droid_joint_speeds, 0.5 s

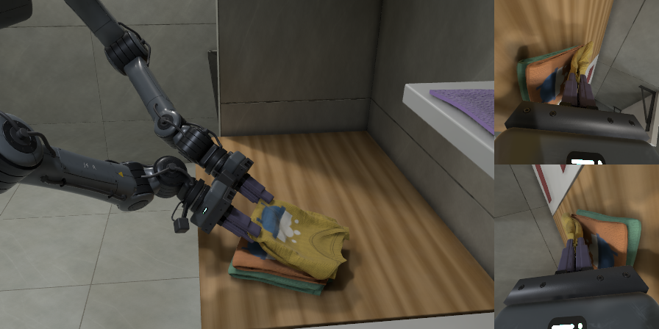R joints 37 17 -93 70 38 -53 -24, 588 -81 907, 85 -10 -51, -51 5 -86, 7. L joints 29 21 -72 72 19 -27 -35, 603 51 907, 82 -26 -50, 51 -5 86, 7. Torso joints 601. Base. Camera 672 -911 1484, -10 89 -45, 99 12 0

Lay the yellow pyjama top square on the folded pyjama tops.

[-0.09, -0.15, -0.22, -0.31, 0.33, 0.15, 0.03, 0.93, -0.11, -0.08, -0.10, -0.21, 0.30, 0.26, -0.06, 0.96, 0.000, 0.000, 0.000, 0.000]
